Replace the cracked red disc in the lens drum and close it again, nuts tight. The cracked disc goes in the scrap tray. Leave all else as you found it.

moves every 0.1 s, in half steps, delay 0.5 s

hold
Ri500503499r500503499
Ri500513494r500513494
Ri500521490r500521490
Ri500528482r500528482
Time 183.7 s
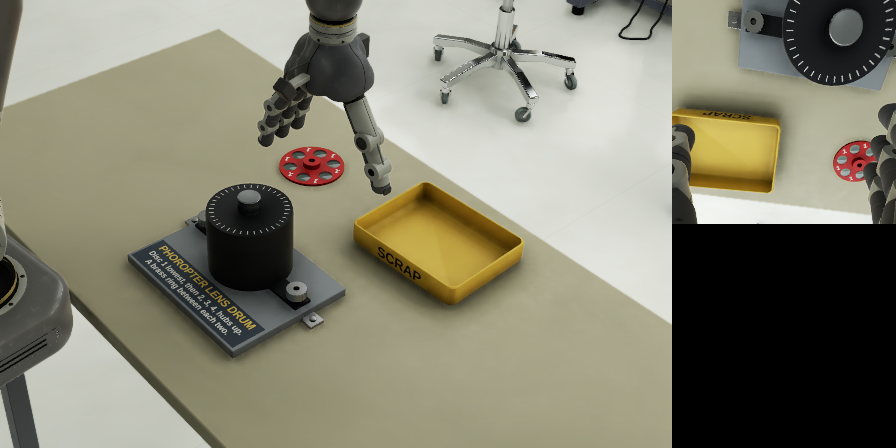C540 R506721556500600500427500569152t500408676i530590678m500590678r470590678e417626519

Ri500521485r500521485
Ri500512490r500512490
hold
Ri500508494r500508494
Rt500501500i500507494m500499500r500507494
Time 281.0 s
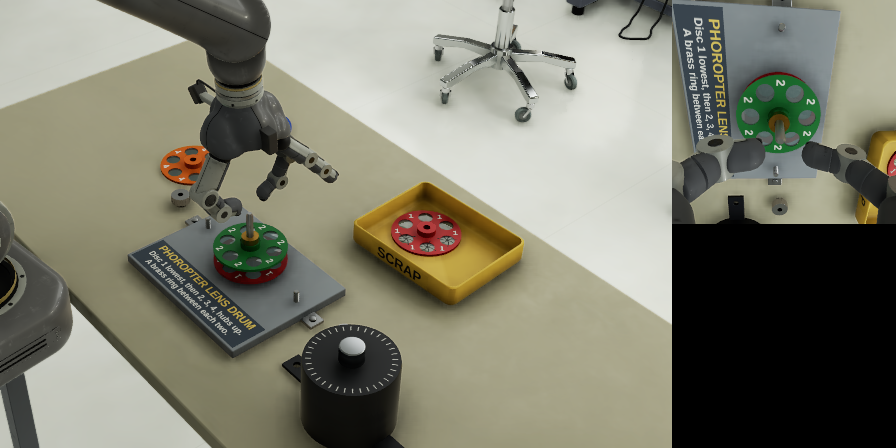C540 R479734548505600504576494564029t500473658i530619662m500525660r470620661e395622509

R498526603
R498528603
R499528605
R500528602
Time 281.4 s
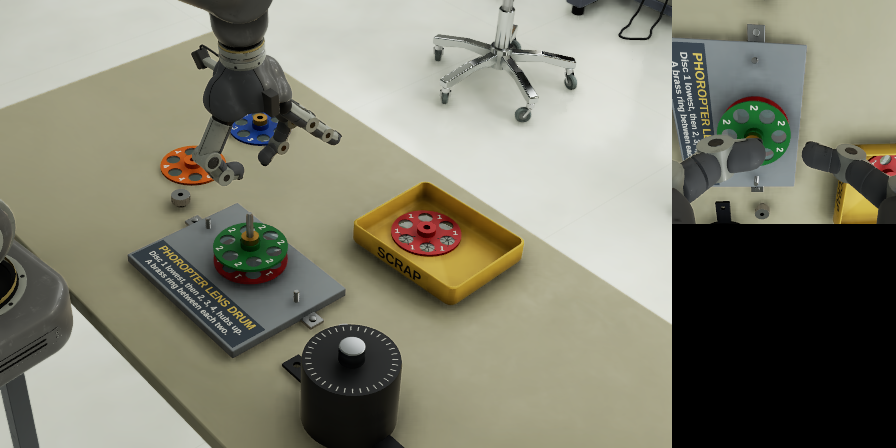C540 R479733566504600503576495564029t500473658i530625657m500525660r470623659e400622516

R500528602
R500528602
R499530605
R501530604
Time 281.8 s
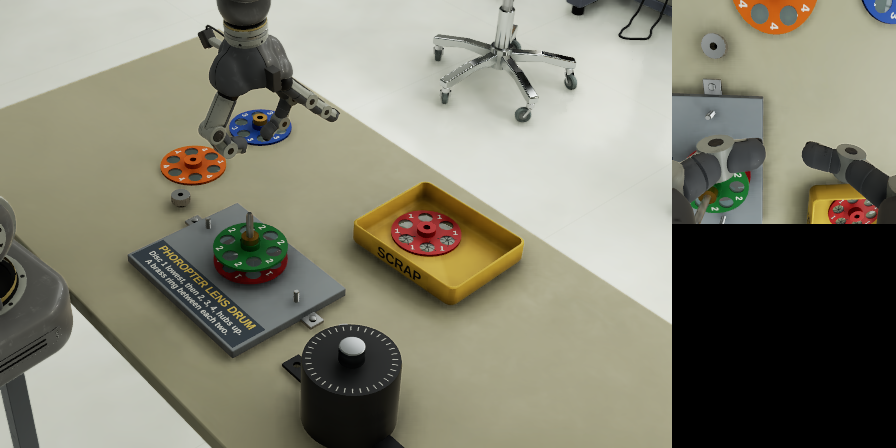C540 R479739589504600502577496564029t500473658i530625657m500525660r470623659e410625529

R502528601
R501528593
R500528581e512538558
R499524555
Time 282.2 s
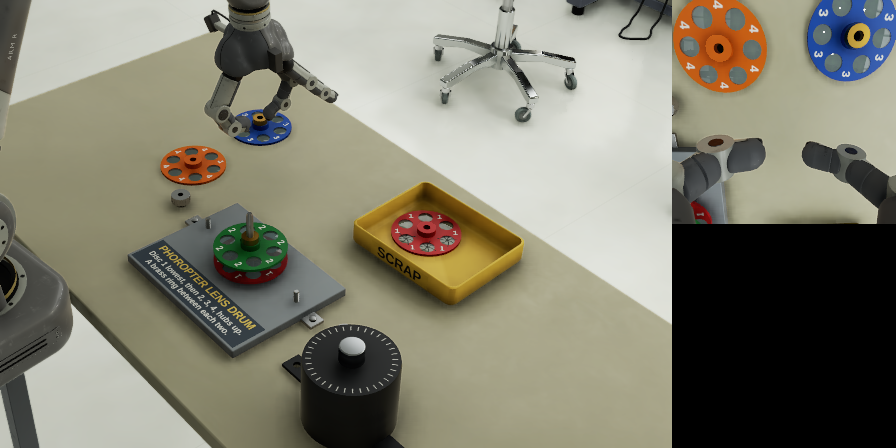C540 R478746612504600502577496564029t500473658i530625657m500525660r470623659e418631544

R500518530
R502510510
hold
hold
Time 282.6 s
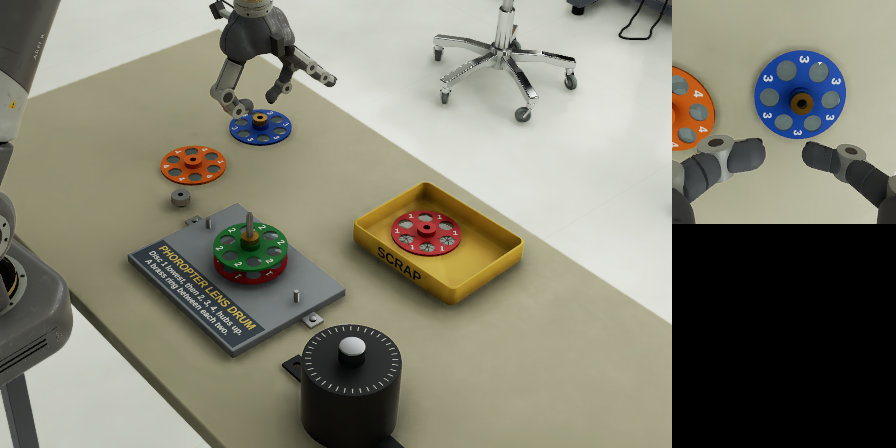C540 R478752633504600502577496564029t500473658i530625657m500525660r470623659e423641559

hold
hold
R502506499
R502516499
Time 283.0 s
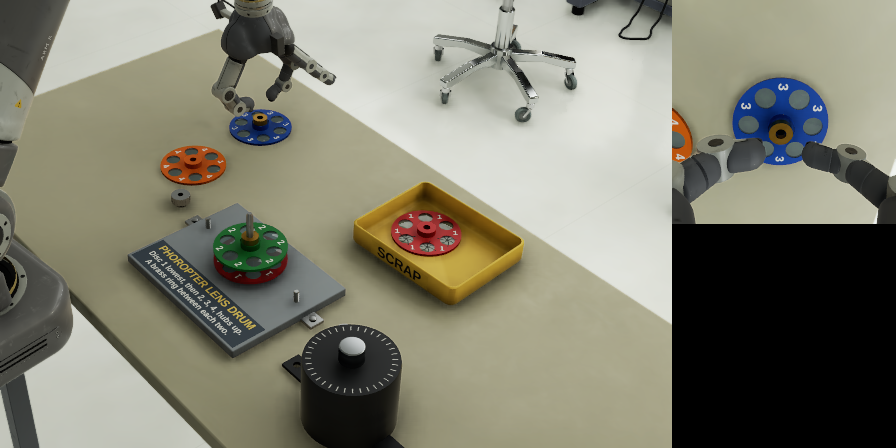C540 R478755637504600503576495564029t500473658i530625657m500525660r470623659e424643562

R500528500
R500536500
R500530500
R500518500
R500508500
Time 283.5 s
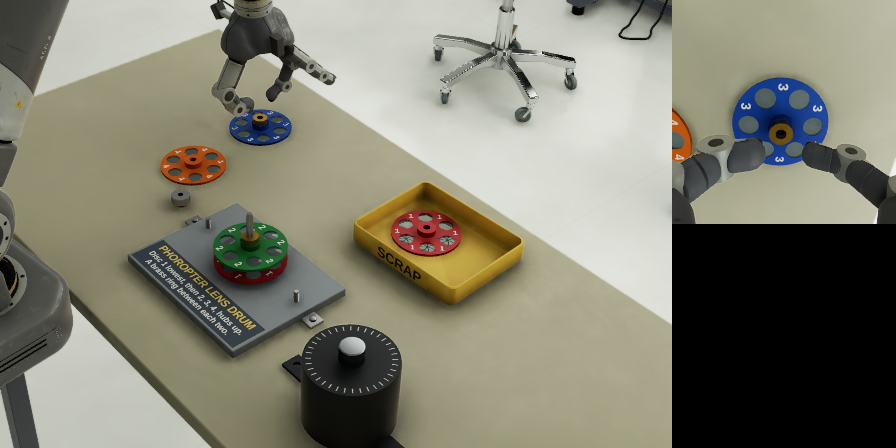C540 R478756637504600503576495564029t500473658i530625657m500525660r470623659e424644563

hold
hold
hold
R500502500t500505500m500495500r500502498
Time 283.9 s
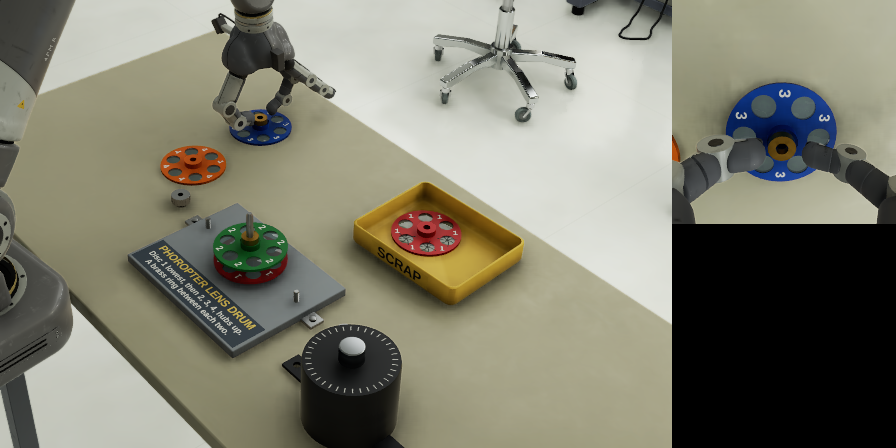C540 R478762637504600503576495564029t500473658i530625657m500525660r470623659e425645565

R500504500
Rm500495500
Rt500499500m500495500
Rt500502498i500499501m500494497r500501499
Rt500506496i500495504m500488493r500498502
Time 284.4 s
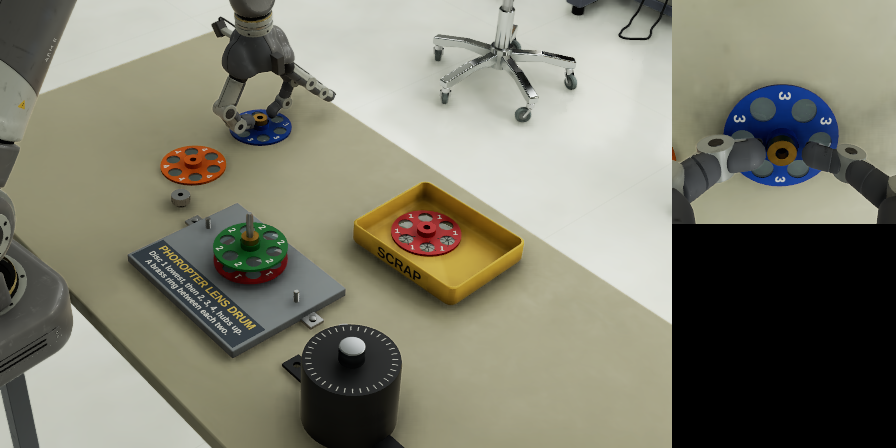C540 R478763637504600503576495564027t500474658i530625657m500524660r470623659e425646565

Rt500510494i500491507m500484490r500494505
Rt500510495i500492507m500485491r500492506
R500498500t500511495i500492506m500483491r500491506
R500492500i500492506r500494505
R499484498i500492506r500498501
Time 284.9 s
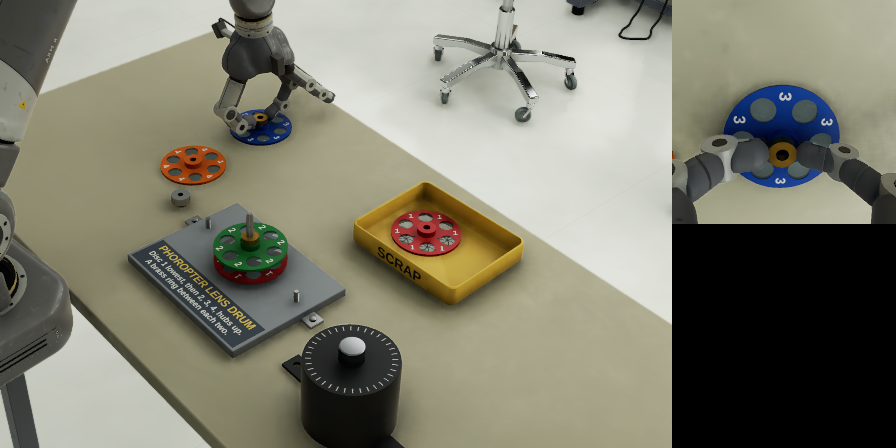C540 R478764637504600503576495564020t500476658i530623658m500519660r470621660e425646565

R500474496i500492505r500501499
R500460480i500493504r500499501
R501448461i500497502r500495503
R500450435i500496502r500495503
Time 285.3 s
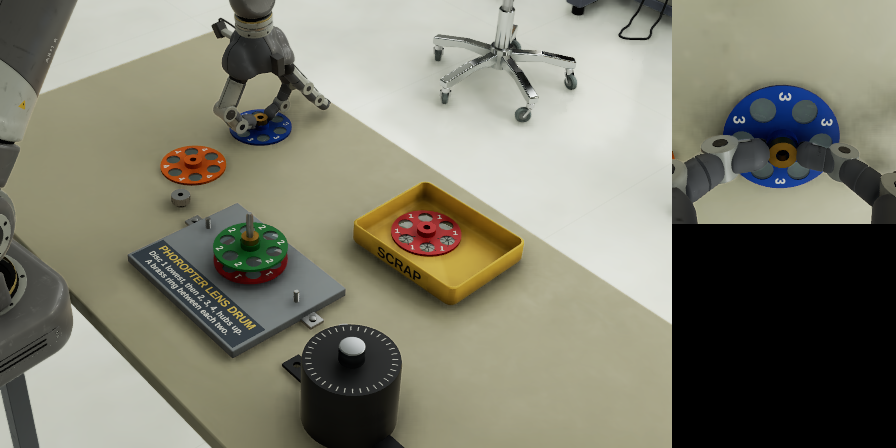C540 R478763637504600503576495564020t500476658i530613666m500520660r470608670e425646565

R501458417i500495502r500498501
R501464406i500497501r500498501
R500466402i500497502r500498501
R500468402i500495502
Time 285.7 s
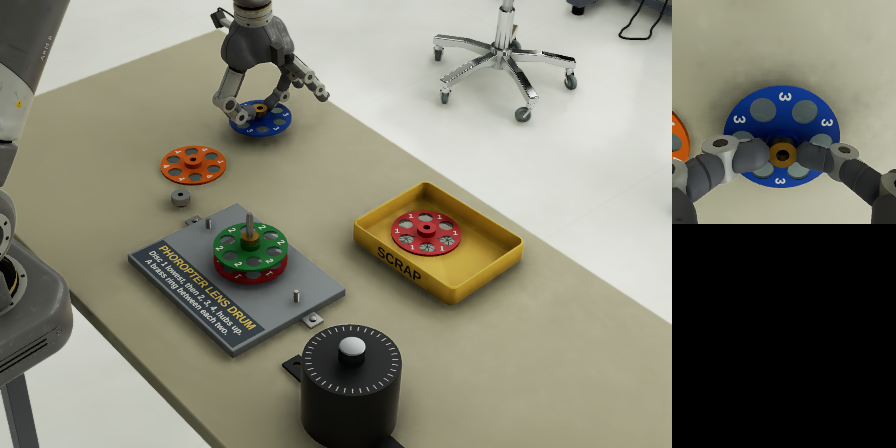C540 R478755633504600503576494564020t500476658i530605672m500520660r470607671e423641559

R502470403
R502470403i500498501r500498501
R501470402i500498501r500498501
R500470402
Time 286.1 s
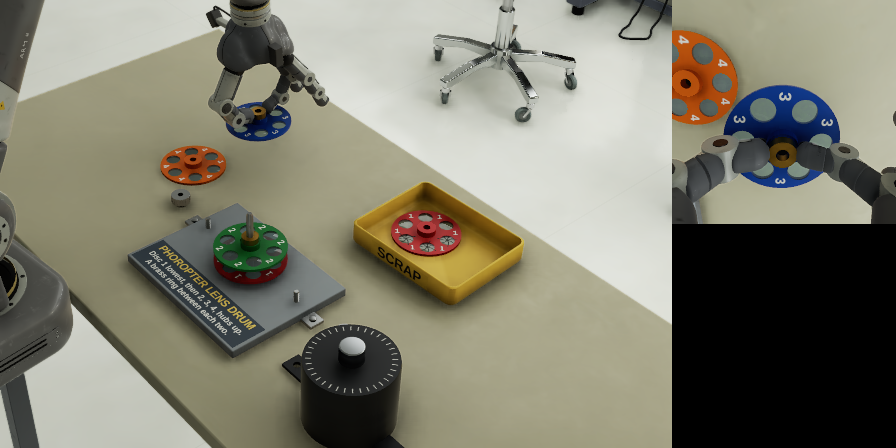C540 R478746613505600504576494564020t500476658i530601673m500520660r470603673e417631544

R500470404
R502470403r500498501
R501470402
R501480402
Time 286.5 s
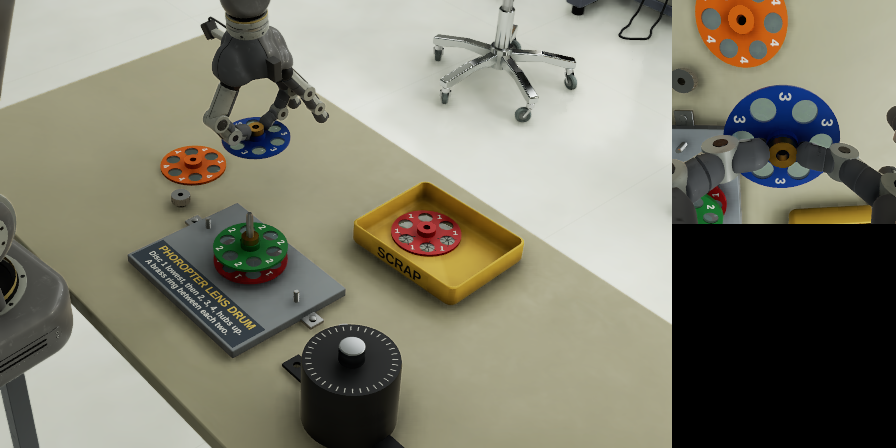C540 R479739591505600504576494564020t500476658i530597676m500520660r470601674e410625530

R501492402
R502504412
R501510430
R501516456
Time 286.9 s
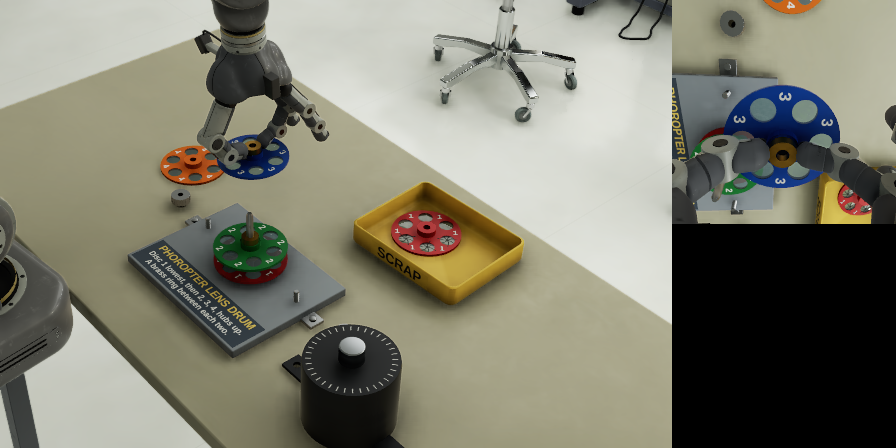C540 R479733569504600504576494564020t500476658i530595676m500520660r470600675e401622517

R501518476
R501510491
R501502497
hold
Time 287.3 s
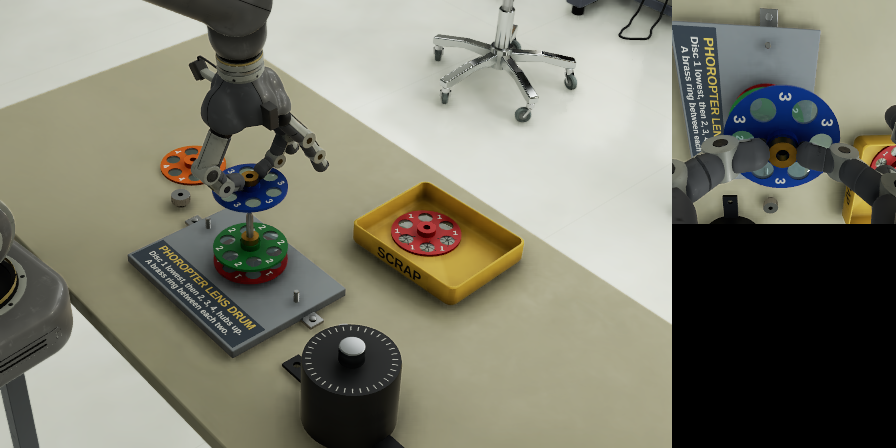C540 R479733550504600504576494564020t500476658i530595676m500520660r470599675e395622510

hold
R500504500
R498510501
R500514500
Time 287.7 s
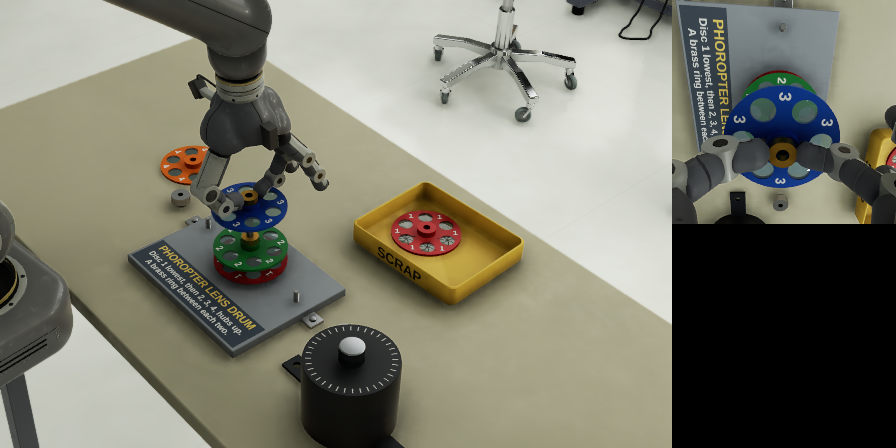C540 R479735547504600503576495564020t500476658i530595676m500520660r470599675e395622510

R500514500
R500518500
R500522500
R500526500
R500528500
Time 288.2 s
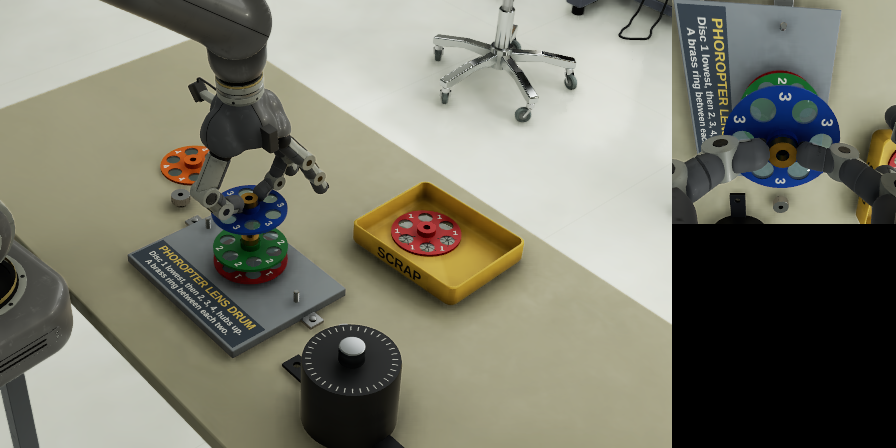C540 R479737547504600503576495564020t500476658i530595676m500520660r470599675e396622510

R500524500
R499518498
R499510498
hold
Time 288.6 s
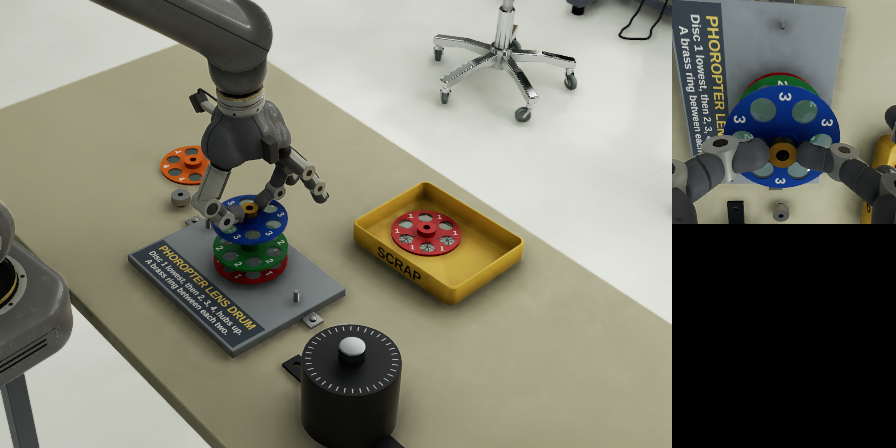C540 R479742547504600503576495564020t500476658i530595676m500520660r470599675e398622512

R500500500
hold
Rt500509496m500487494r500499500
R500502500t500503498m500495498
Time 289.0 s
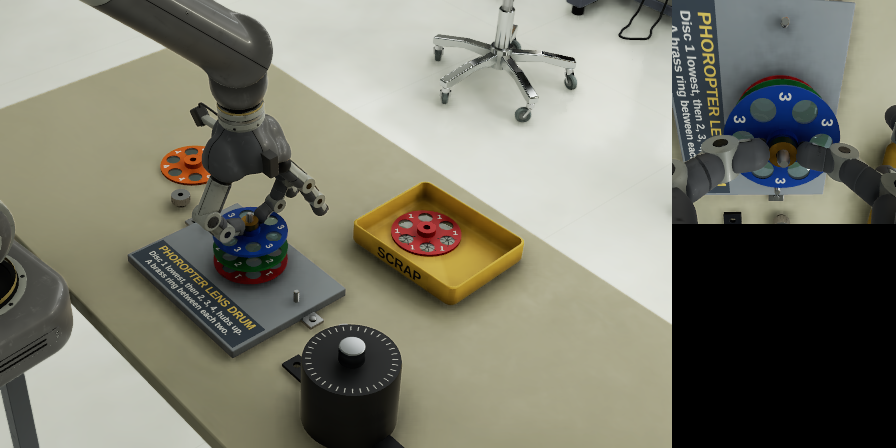C540 R479747547504600503576495564020t500476658i530595676m500520660r470599675e400622514

R500504500t500499500m500501500r500501500
Rt500497500m500502500r500501500
Rt500496500m500504500
Rt500496500
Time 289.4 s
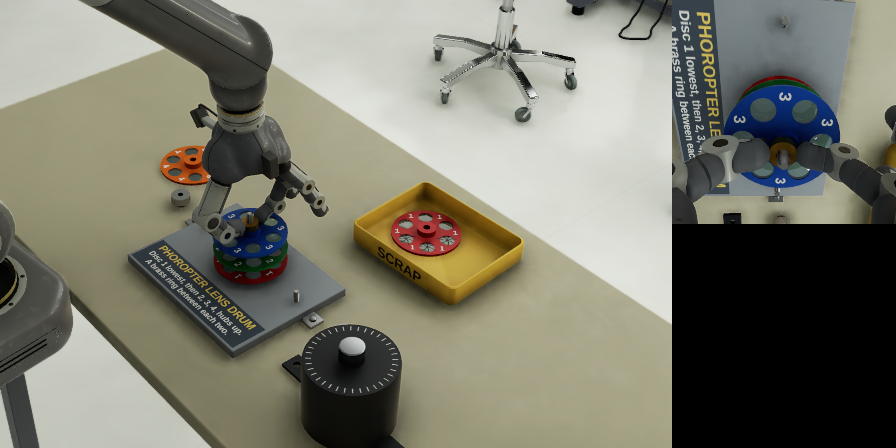C540 R479747547504600503576495564020t500476658i530595676m500520660r470599675e400622514

R500498500t500498500i500504498m500503500r500503498
R500488500i500516491r500513492
R500474500i500517491r500515491
R500452500t500501500i500516490r500515490
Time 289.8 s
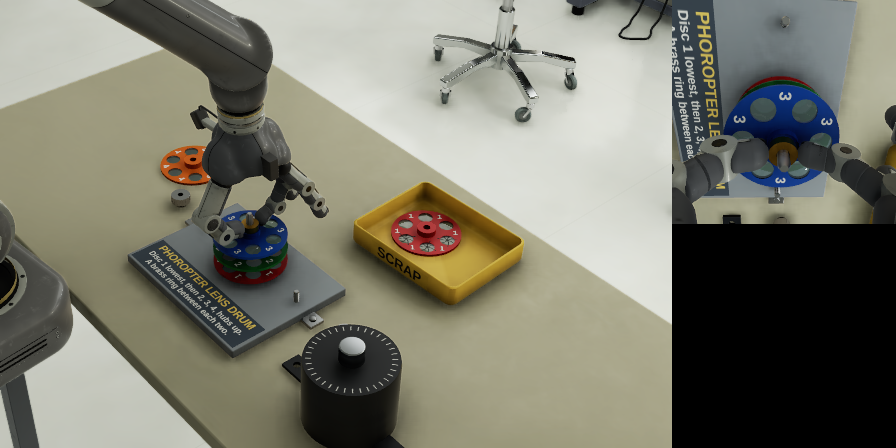C540 R479747547504600503576495564024t500474658i530595676m500522660r470600675e401622514

R499436503i500515489r500511491
R493442514i500511491r500508493
R487460530i500510492r500508493
R480484554r500506495
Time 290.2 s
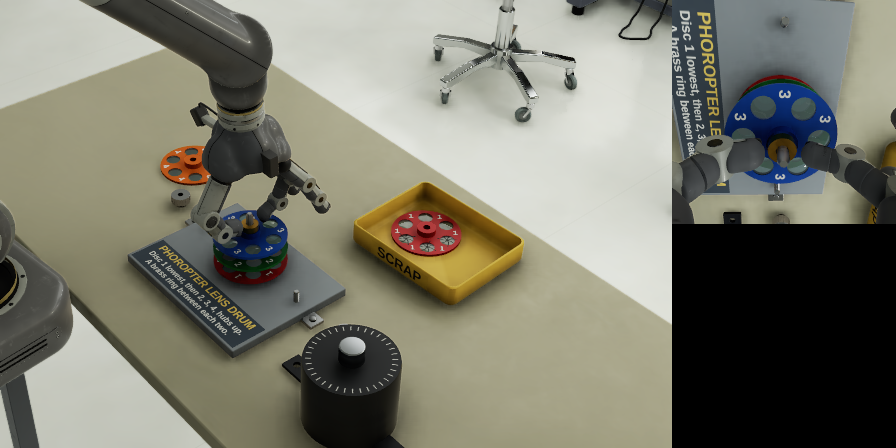C540 R479744547504600503576495564029t500472658i530607670m500524661r470609669e399622513

R470506573
R464524585i500501499
R464532589
R464534589
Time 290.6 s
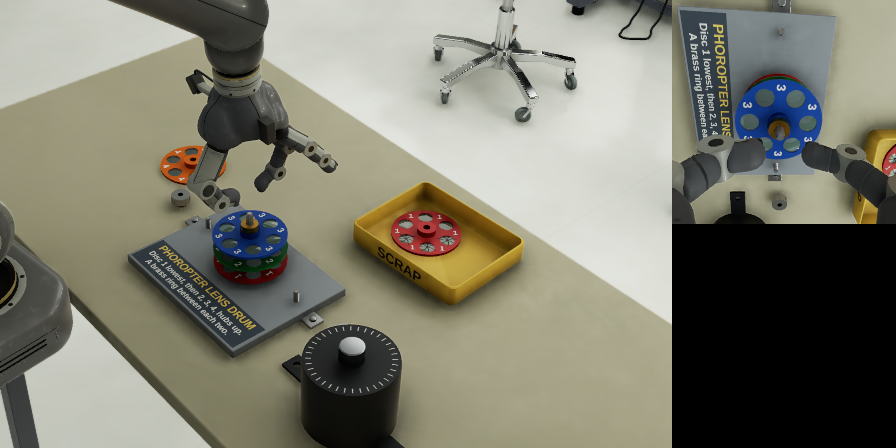C540 R478732550504600504576494564028t500473658i530621660m500525661r470621660e394622509

R462534590
R461536588
R463536587
R464534589
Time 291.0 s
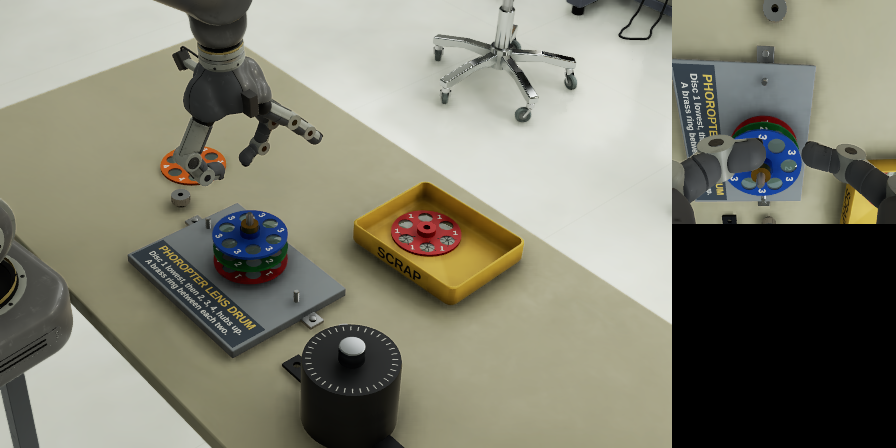C540 R470736568504600503577495564028t500473658i530624657m500525661r470624657e397622514

R464534589
R467534580
R472534566
R480528545
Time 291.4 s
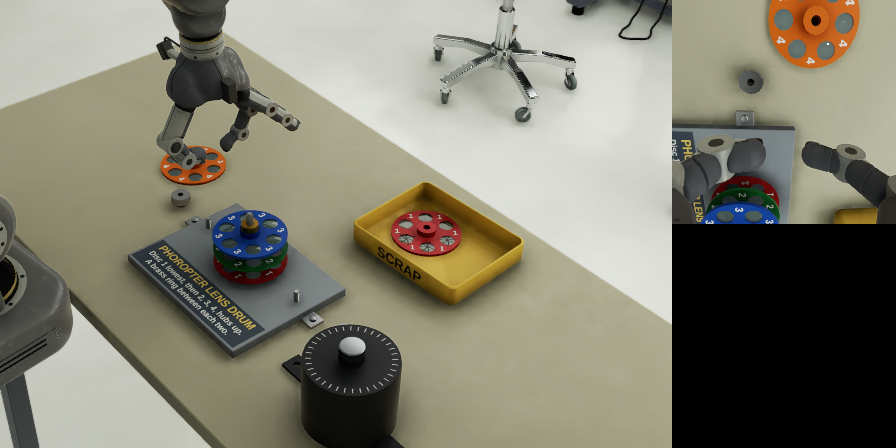C540 R462744588504600502577495564028t500473658i530624657m500525661r470624657e403623524

R489520526
R498508510
R500502500
hold
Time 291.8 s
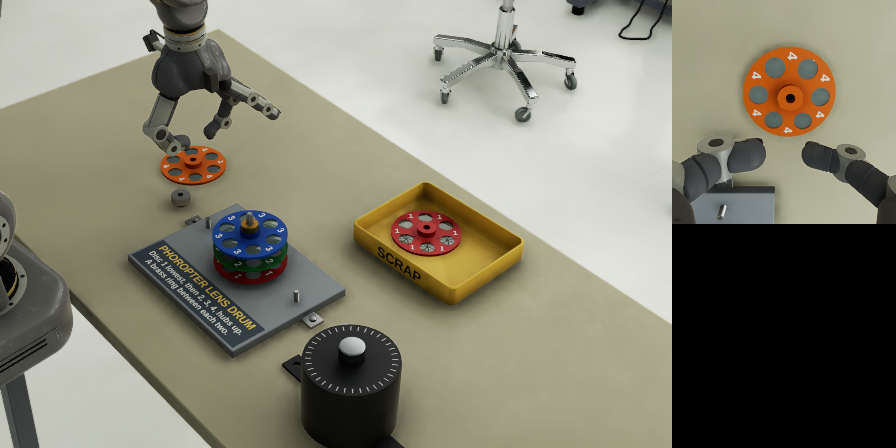C540 R454752606504600502577495564028t500473658i530624657m500525661r470624657e408626536

hold
R500508500
R500516500
R502528499
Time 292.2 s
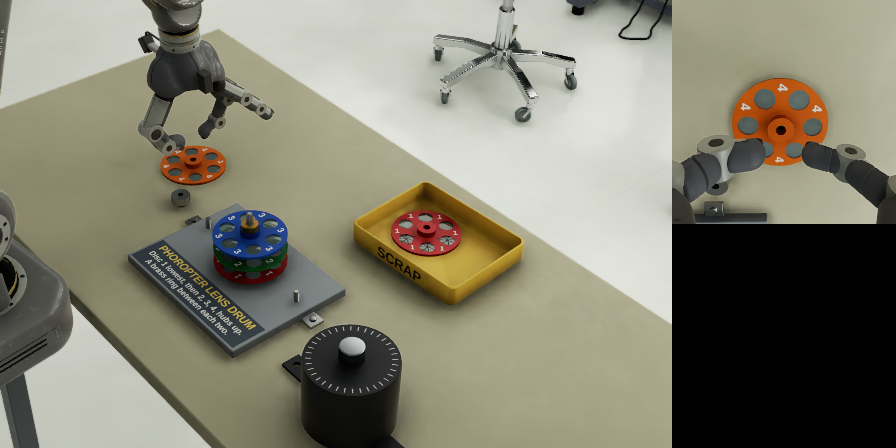C540 R453755609504600503576495564028t500473658i530624657m500525661r470624657e409627539

R502534499
R500530500
R500520500
hold
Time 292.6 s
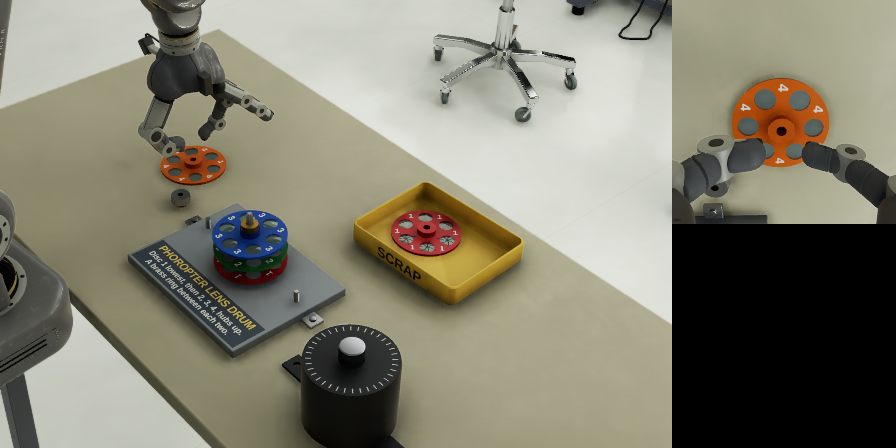C540 R453757609504600503576495564028t500473658i530624657m500525661r470624657e410628539

R500502500
R500500500
hold
Rt500504500m500495499
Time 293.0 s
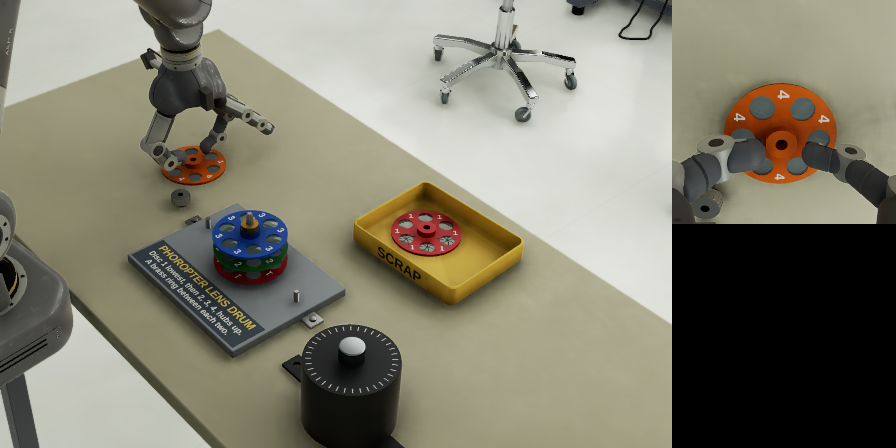C540 R453763609504600503576495564028t500473658i530624657m500525661r470624657e412629543

R500502500t500505500
R500504500m500495499
R500504500t500504500m500495500
Rt500498500m500499500
Rt500502498i500497503m500493497r500497502
Rt500506496i500493506m500487493r500493506
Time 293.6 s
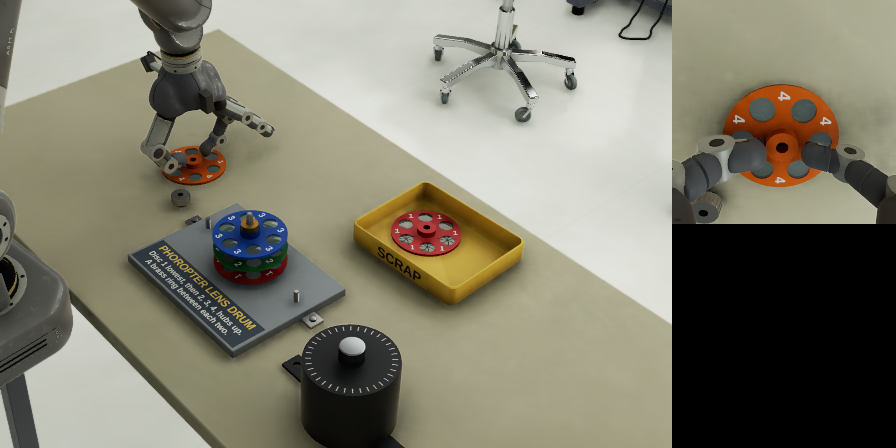C540 R453763609504600503576495564023t500476658i530624657m500522660r470624657e412629543

Rt500510495m500484491r500492506
Ri500492506r500492506
R500498500t500511495i500492506m500483491r500492506
R500494500i500492506r500492505
R500484500i500492505r500492505
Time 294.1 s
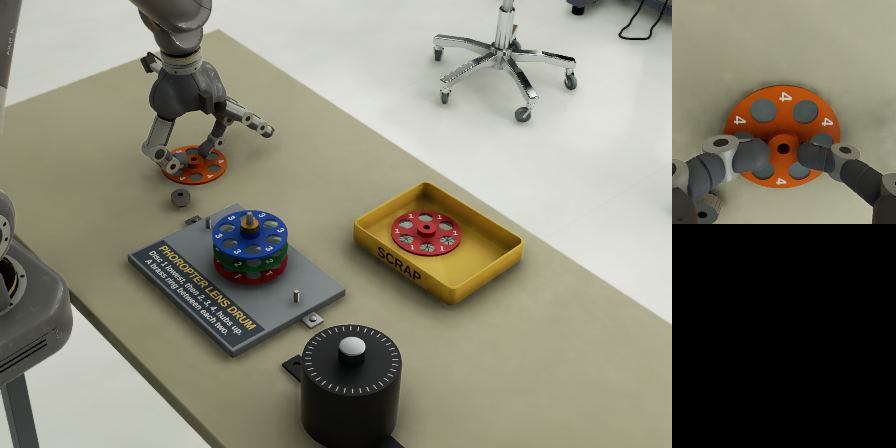C540 R453764609504600503576495564020t500476657i530624658m500520660r470622659e412630543

R500472496i500492505r500492505
R507458482i500492505r500492505
R515446463i500492505r500492504
R524444440i500492504r500492504
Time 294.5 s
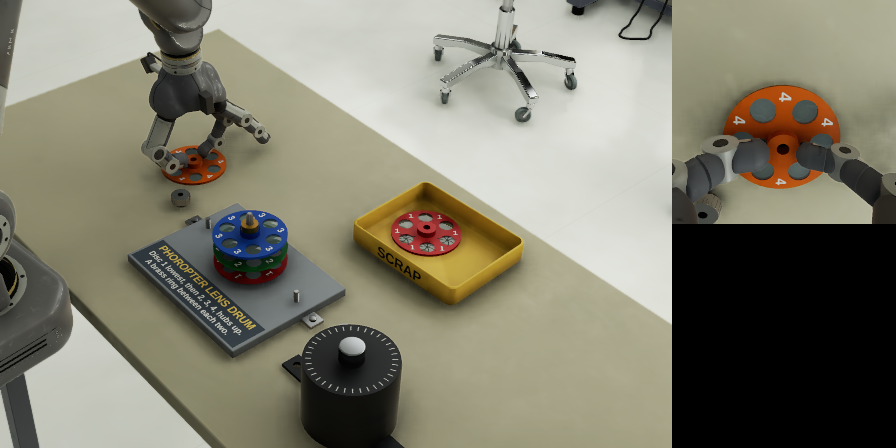C540 R453764609504600503576495564020t500477658i530614665m500520660r470613666e412629543

R532448423i500495502r500492504
R536452415
R537454414i500496502
R537456413
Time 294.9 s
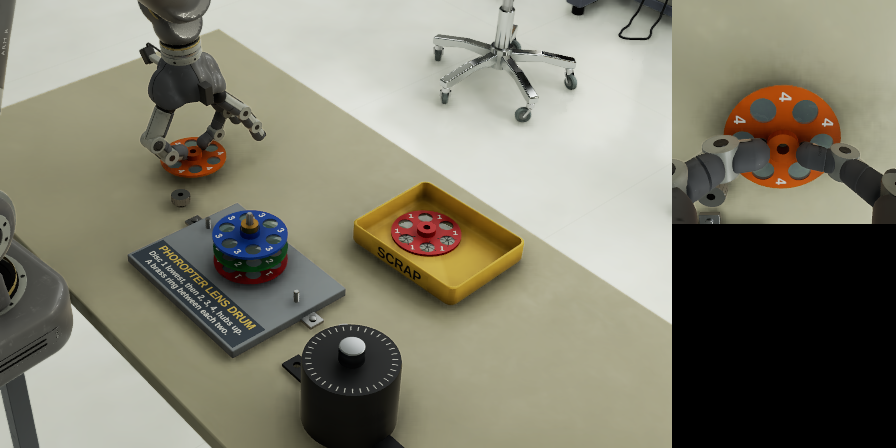C540 R454756607504600503576495564020t500477658i530605672m500520660r470604672e408627536

R537456413
R537456413
R537458413
R538470410
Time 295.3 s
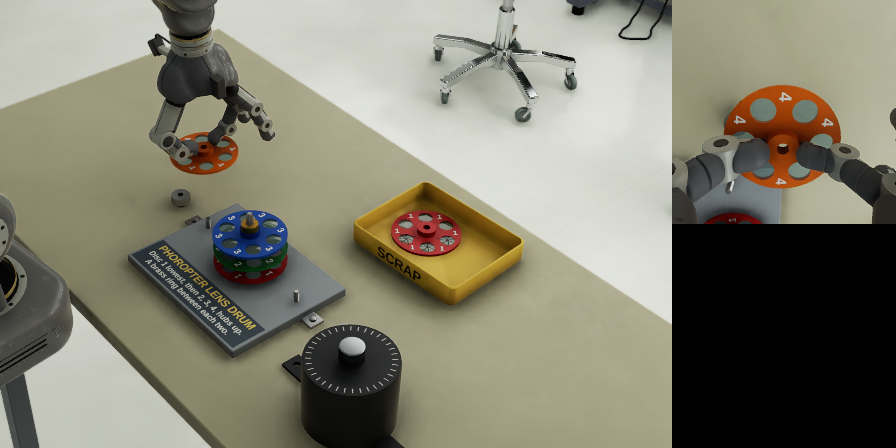C540 R461745589504600504576494564020t500477658i530598675m500520660r470595676e402623522

R540486409
R535500420
R528510434
R519516457
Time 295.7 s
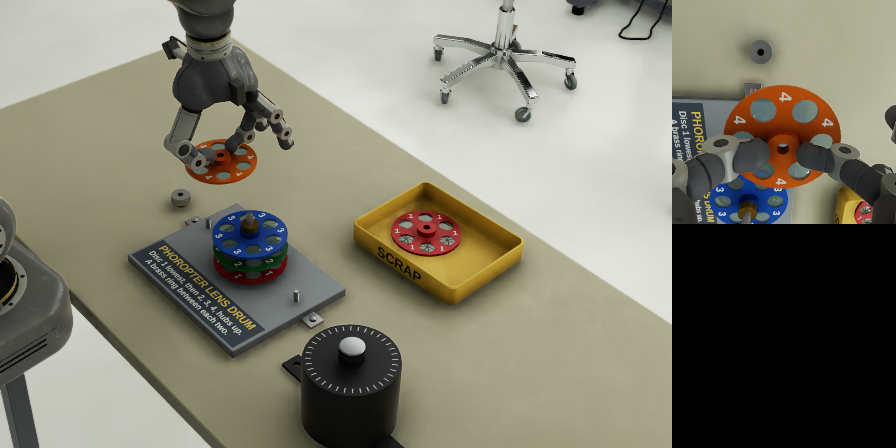C540 R469735570504600504576494564020t500477658i530595677m500520660r470595676e395622512

R508518479
R503512492
hold
hold
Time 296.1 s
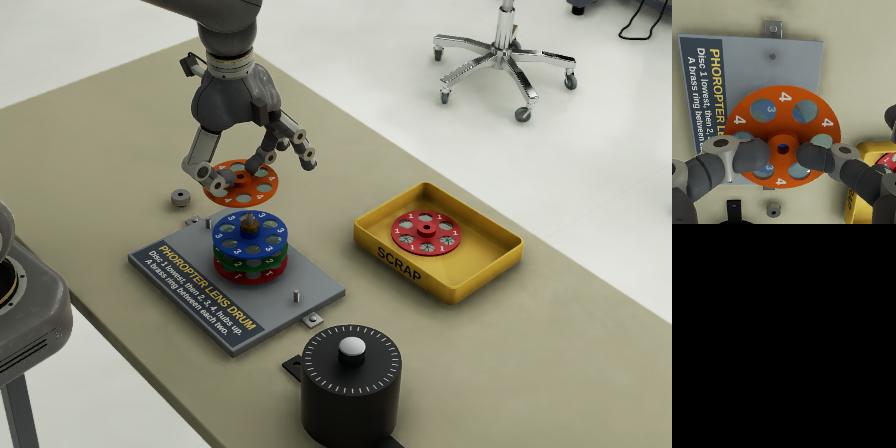C540 R477732551504600504576494564020t500477658i530595677m500520660r470595676e394622509

hold
R500504500
R500510500
R500516500
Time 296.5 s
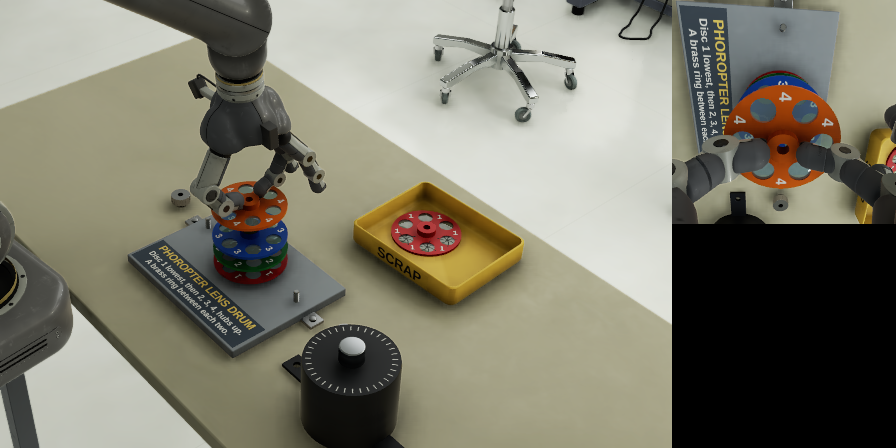C540 R479735547504600504576495564020t500477658i530595677m500520660r470595676e395622510

R500520500
R500520500
R500518500
R500512500
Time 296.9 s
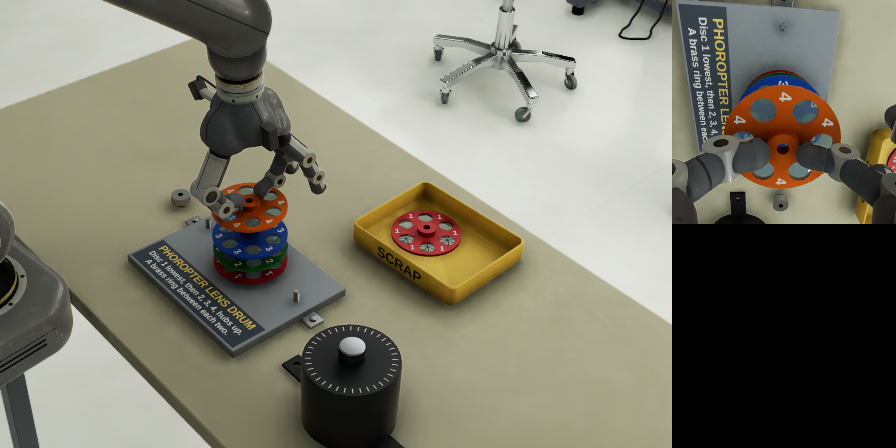C540 R479737547504600503576495564020t500477658i530595677m500520660r470595676e395622510

hold
hold
hold
R500502500t500506497m500491496
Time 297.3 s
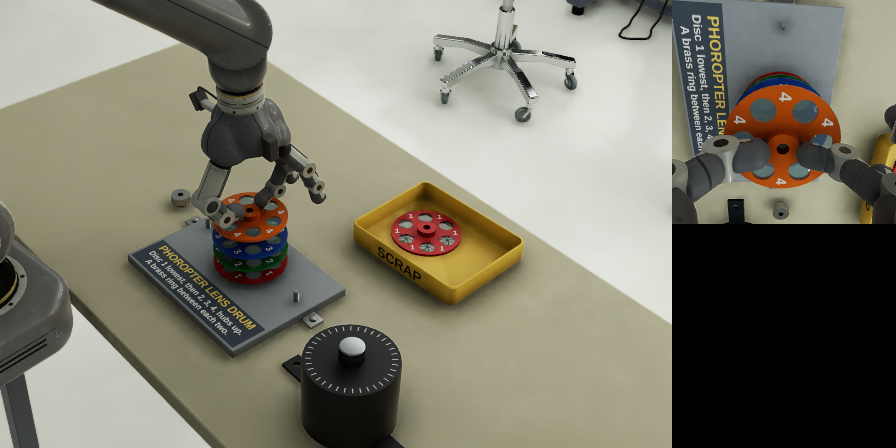C540 R479741547504600503576495564020t500477658i530595677m500520660r470595676e397622512

R500504500t500501500m500499500
Rt500498500m500501500
Rt500497500m500503500
R500500500t500495500m500505500
R500498500t500491500i500511494m500510500r500511494
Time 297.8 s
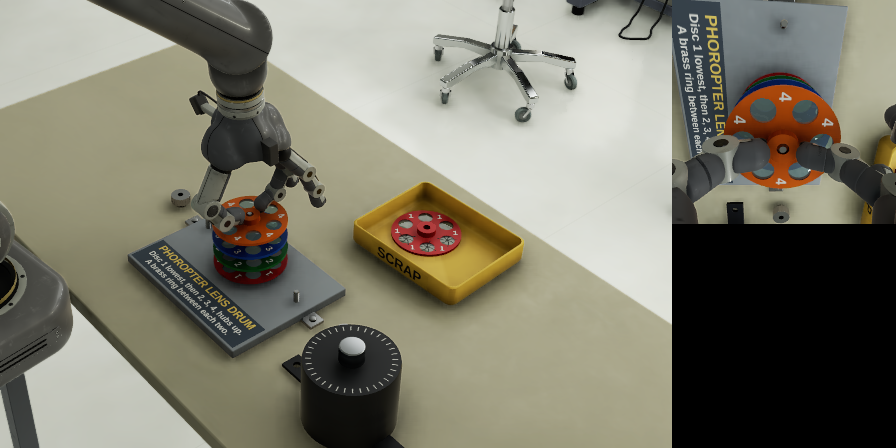C540 R479742547504600503576495564020t500477658i530595677m500520660r470595676e398622512

R500488500i500517491r500517491
R500474500499500503500i500517490r500517491
R500454500495500504500i500516489r500516490
R500440500496500506500t500499500i500513490r500514489
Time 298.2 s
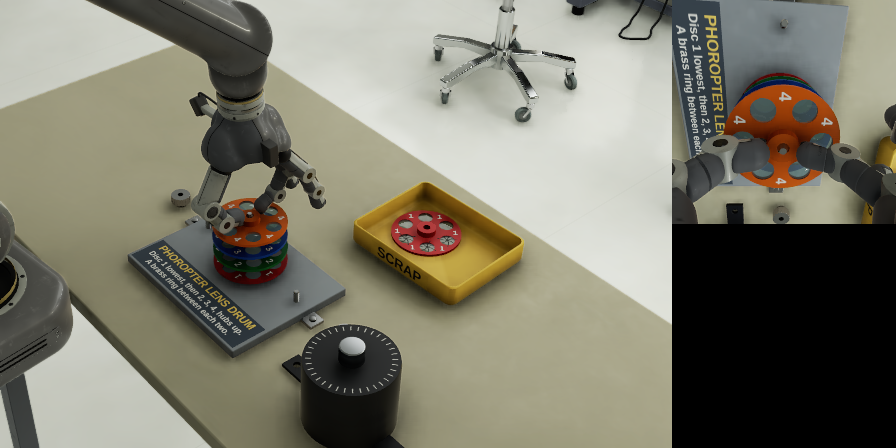C540 R479742547504600503576495564023t500475658i530595677m500521660r470595676e398622512

R500448500496500506500i500512491r500512491
R500468500i500508494
R501486502r500504497
Ri500501499
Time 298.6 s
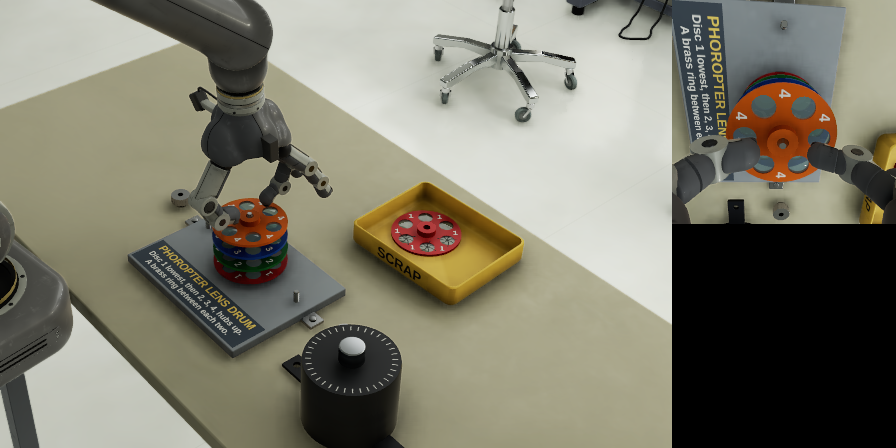C540 R479738546503600503577496564039t500468658i530610668m500530660r470611668e396622511

hold
hold
Rt500498503i500502498m500502503
Rt500487512i500503497m500515512
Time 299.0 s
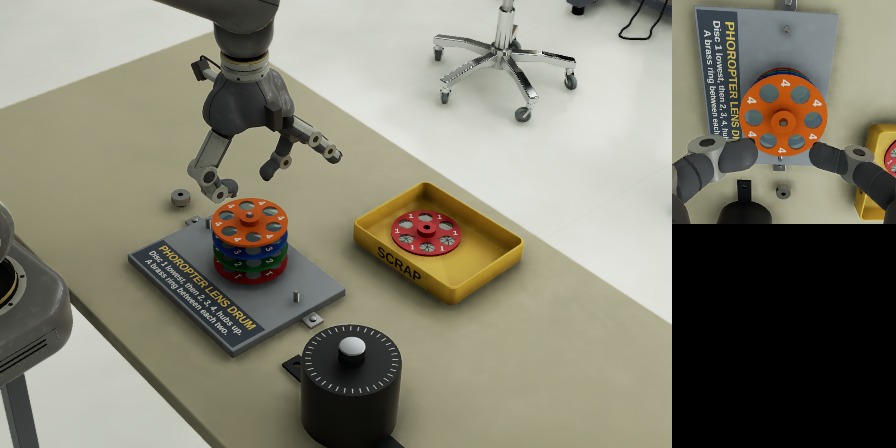C540 R479728547500600500576500564040t500467658i530624657m500530660r470624658e395622510

Rt500467520m500537519
Rt500449517m500546516
Rt500453508m500540507
Rt500472501m500527500
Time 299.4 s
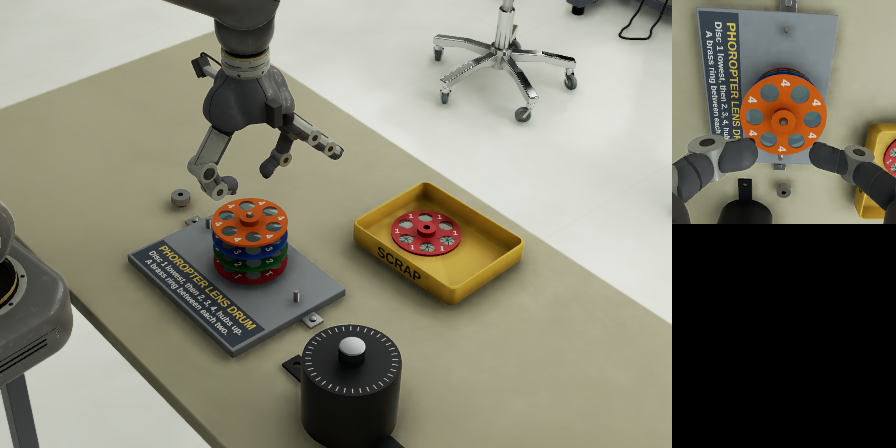C540 R479728547500600500576500564040t500467658i530622659m500531660r470625657e395622510

Rt500485497m500514498
hold
hold
R505500491t500507499i500502498m500492500
